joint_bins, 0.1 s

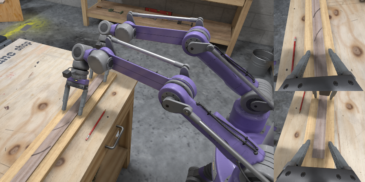R joints 6 54 92 34 89 82, 671 -116 39, -1 56 -83, 100 1 -1, 64. L joints -16 62 86 145 -95 106, 671 116 38, 0 57 -82, 100 0 0, 64. Torso joints 315. Camera 249 623 708, 21 -72 -66, -94 -33 6

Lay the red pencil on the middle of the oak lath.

131 124 123 128 129 126 255 127 123 126 128 128 128 205 128
